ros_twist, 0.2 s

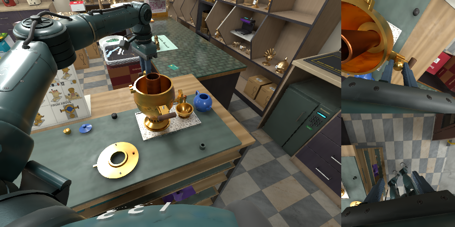R 335 -288 311, -1 0 -100, -57 -82 0, 72. L 608 360 217, 0 2 -100, 48 88 2, 24. Base. Head 23 44. Camera 105 32 544, 66 28 -70, 39 -92 0

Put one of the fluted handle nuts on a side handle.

right_twist: {linear: {x: 0.000, y: 0.000, z: 0.000}, angular: {x: 0.00, y: 0.00, z: 0.00}}
right_gripper: {position: 0.072}
left_twist: {linear: {x: 0.001, y: 0.000, z: -0.031}, angular: {x: 0.00, y: 0.00, z: 0.00}}
left_gripper: {position: 0.020}
cmd_vel: {linear: {x: 0.000, y: 0.000}, angular: {z: 0.00}}
head: {pan: 0.00, tilt: 0.00}
